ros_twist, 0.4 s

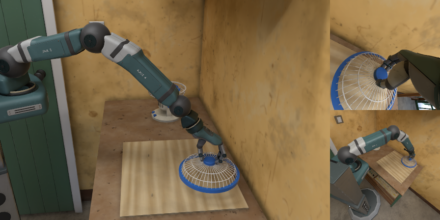R 599 -482 137, 0 0 -100, 73 -68 0, 36, tips 15 21 124, 25 72 126, 6 72 125. Base. Camera -33 -1189 777, 47 77 -43, 85 -52 1

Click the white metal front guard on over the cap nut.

twist: {linear: {x: 0.055, y: 0.180, z: 0.136}, angular: {x: 0.01, y: 0.00, z: 0.26}}
gripper: {position: 0.021}
thumb: {thumb_x: 0.000, thumb_y: 0.000, thumb_z: 0.000}
index: {index_x: 0.000, index_y: 0.000, index_z: 0.000}
middle: {middle_x: 0.000, middle_y: 0.000, middle_z: 0.000}
cmd_vel: {linear: {x: 0.000, y: 0.000}, angular: {z: 0.000}}
